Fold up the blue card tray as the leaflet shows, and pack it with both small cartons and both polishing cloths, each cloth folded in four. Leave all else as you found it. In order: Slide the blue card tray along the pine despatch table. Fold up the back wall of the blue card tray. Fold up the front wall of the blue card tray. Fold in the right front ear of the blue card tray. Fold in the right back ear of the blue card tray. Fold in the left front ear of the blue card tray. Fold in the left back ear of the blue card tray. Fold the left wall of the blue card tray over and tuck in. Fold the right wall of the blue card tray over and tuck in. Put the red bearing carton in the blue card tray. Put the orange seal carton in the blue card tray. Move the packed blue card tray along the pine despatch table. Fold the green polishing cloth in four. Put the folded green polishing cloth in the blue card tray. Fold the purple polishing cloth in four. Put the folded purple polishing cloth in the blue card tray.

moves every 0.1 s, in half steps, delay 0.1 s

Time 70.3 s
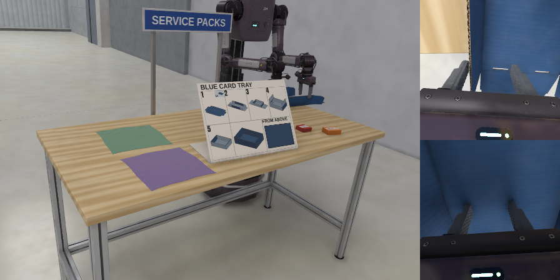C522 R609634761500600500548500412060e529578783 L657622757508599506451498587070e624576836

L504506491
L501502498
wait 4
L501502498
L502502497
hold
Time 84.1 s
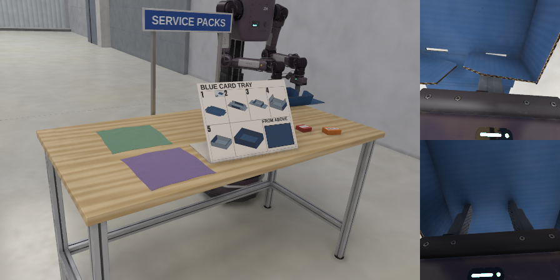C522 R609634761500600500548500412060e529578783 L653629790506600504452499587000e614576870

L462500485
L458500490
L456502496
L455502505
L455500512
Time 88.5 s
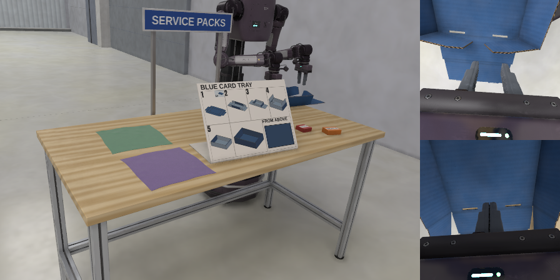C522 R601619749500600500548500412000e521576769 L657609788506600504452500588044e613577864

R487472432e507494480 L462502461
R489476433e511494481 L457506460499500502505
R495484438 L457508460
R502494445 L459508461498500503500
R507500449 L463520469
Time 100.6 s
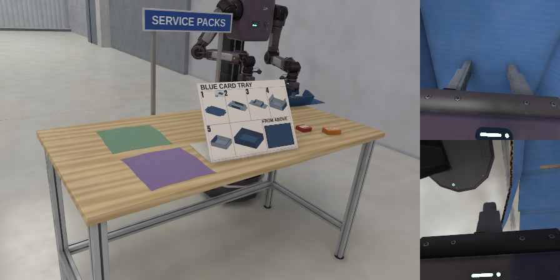C522 R565630770500600500548500412000e488568795 L635634768500600500452500587060e617578856

R513502450
R522500449
R530500450
R538500453
R543500460
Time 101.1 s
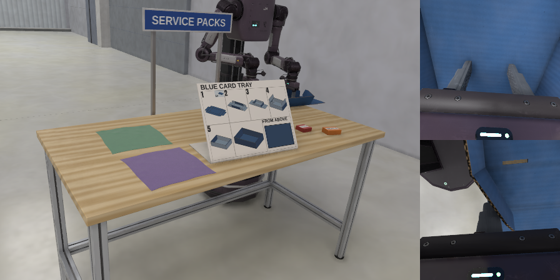C522 R572630757500600500548500412000e497573793 L635634768500600500452500587060e617578856

R546500469e545518468
R547500482
R549498493
R549498500
R544500507
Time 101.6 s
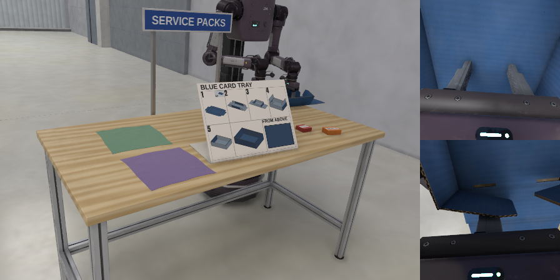C522 R583630752500600500548500412000e506576786 L635634768500600500452500587060e616578856

R540500513
R537500521
R533500526
R528504532
R525506537
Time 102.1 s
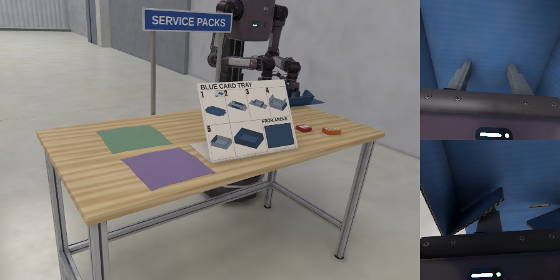C522 R594630757500600500548500412000e514577782 L635634768500600500452500587060e616578856

R519508543
R512508545
R505504538
R500502527
R499500519
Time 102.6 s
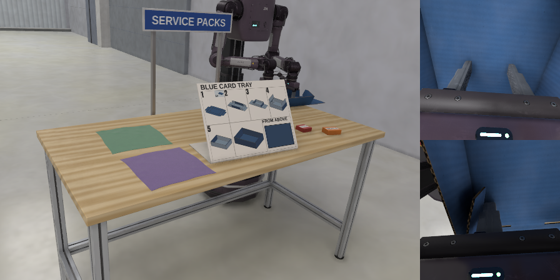C522 R597632768500600499548500412000e515577782 L635634768500600500452500587060e616578856

R498500516
hold
R500500507
hold
hold
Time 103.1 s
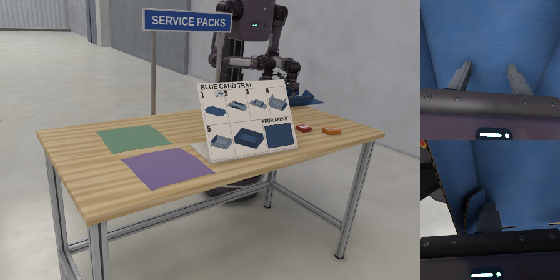C522 R597632770500600499548499412000e514577781 L635634768500600500452500588060e616578856

hold
R502500484
R502498460
R492494445e504502501
R480492442e495500497
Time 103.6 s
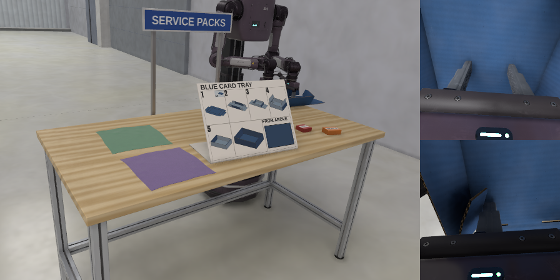C522 R596631763500600500548500412000e515577782 L635634768500600500452500588060e616578856

R469494446e484498501
R460496457
R453498469
R449498478
R448490480
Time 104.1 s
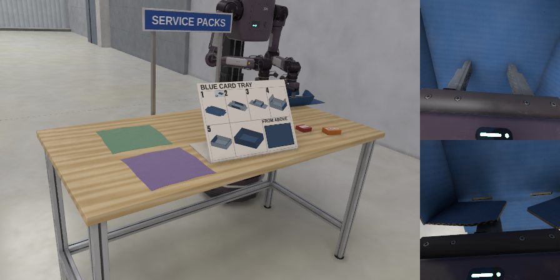C522 R585630752500600500548500412000e508576785 L635634768500600500452500588060e616578856

R446480479
R438478480
R434480482e455484515
R456488489e473490507
hold
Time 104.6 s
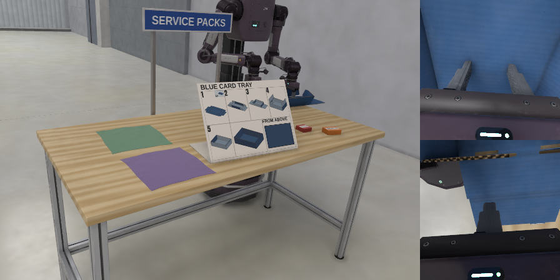C522 R569625748501600500548500412000e497573789 L635634768501600500452500588060e617578856

hold
hold
hold
R500500500
R499500502
hold
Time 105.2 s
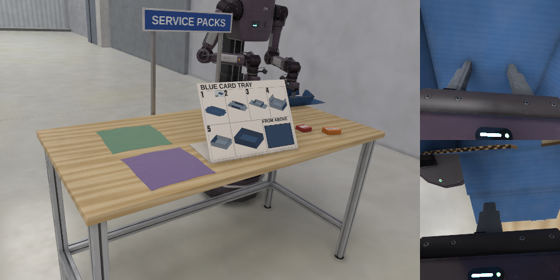C522 R569625748500600500548500412000e497573788 L635634768500600500452500588060e616578856

hold
hold
R484504498
R468508497
R465508497
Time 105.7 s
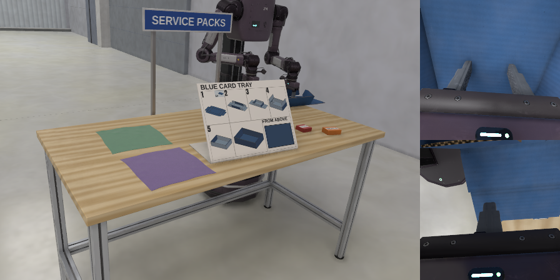C522 R566626748500600500548500412000e496573790 L635634768500600500452500588060e616578856

R465508497
R463508496
R465508494
R467512491
R468516490
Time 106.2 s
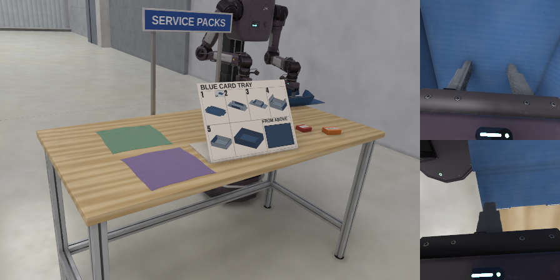C522 R555628746500600500548500412000e496571804 L635634768500600500452500588060e616578856

R468520490
R469522488
R480528493
R495534497
R503534500
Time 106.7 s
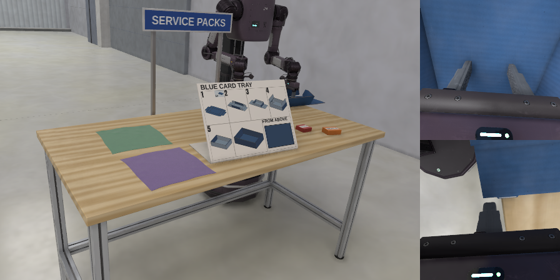C522 R549635744500600500548500412000e505570814 L635634768500600500452500588060e616578856

R506528502
R507516505
R507504505e508502499
hold
hold
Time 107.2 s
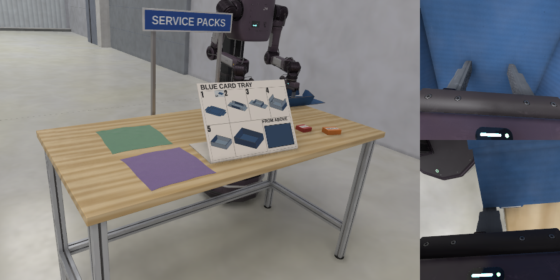C522 R550639745500600500548500412000e513571818 L635634768500600500452500588060e616578856

R503500500
hold
hold
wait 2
R504500501
R504496501
